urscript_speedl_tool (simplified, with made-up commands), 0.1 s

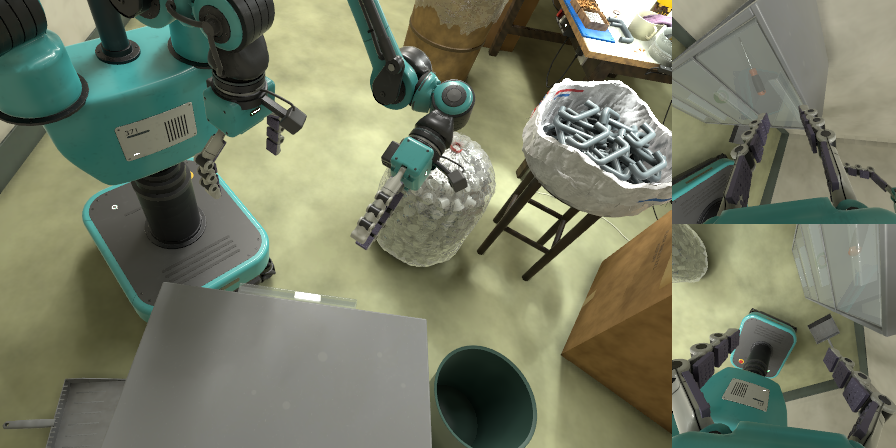R -77 494 439, 0 100 0, -62 0 -79, 116. L 120 530 362, -50 47 -72, -30 -88 -36, 46. Camera 770, 11 81 58, 99 -14 0

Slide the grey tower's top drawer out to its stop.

right: speedl(in_tool([0.000, 0.000, 0.000, 0.00, 0.00, 0.00]), a=5)
right: rq_move(0)
left: speedl(in_tool([0.046, -0.058, 0.128, -0.60, 0.03, -0.11]), a=5)
left: rq_move(154)
